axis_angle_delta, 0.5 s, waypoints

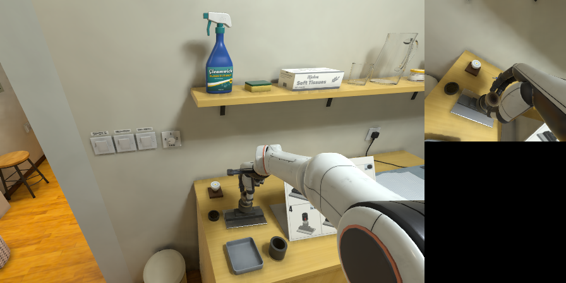R 655 161 1024, 0 0 -100, 97 25 0, 40, tips 21 33 177, 34 94 178, 9 94 177, -14 57 90, -30 56 81. Base. Camera 30 176 1599, 86 18 -48, 20 -98 0

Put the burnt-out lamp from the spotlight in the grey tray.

position: -0.3 -0.1 2.2; rotation: 0.01 -0.14 -0.99 0.2; gripper: 2.5; thumb: 0.2 2.0 -0.4; index: -0.1 -0.8 -0.2; middle: 0.0 -0.8 -0.2; ring: 0.0 0.0 -0.6; little: 0.1 0.2 -0.5
base: 0.0 0.0 0.0
